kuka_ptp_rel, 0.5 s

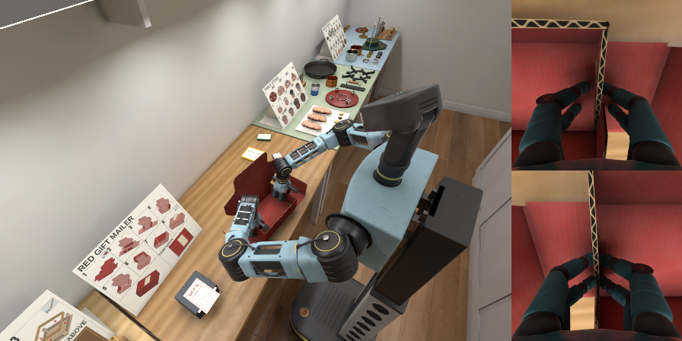R joints 61 31 -93 86 65 -71 -28, 459 -121 22, 1 0 -100, 3 100 0, 0, tips 18 -5 131, 19 8 127, -19 7 127, -19 -7 126. L joints 62 30 -95 85 65 -69 -31, 457 114 19, 1 0 -100, 3 100 0, 9, tips 18 9 131, 19 -16 131, -19 -31 131, -19 25 131. Torso joints 766. Base. Camera 22 534 1059, 46 -51 -73, -78 -62 -7

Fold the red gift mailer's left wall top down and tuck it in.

R: PTP_REL {A1 -0.93, A2 -1.15, A3 -0.20, A4 -2.31, A5 -0.23, A6 1.10, A7 -0.72}
R: SET_thumb({thumb_x 0.9, thumb_y -17.5, thumb_z 4.6})
L: PTP_REL {A1 6.67, A2 4.18, A3 2.76, A4 9.42, A5 4.88, A6 -7.67, A7 2.28}
L: GRIP(28.3)
L: SET_thumb({thumb_x 0.1, thumb_y 12.8, thumb_z -0.1})
L: SET_index({index_x 0.0, index_y -6.1, index_z -0.1})
L: SET_middle({middle_x 0.0, middle_y 3.2, middle_z 0.1})
SET_torso({t1 1.7})
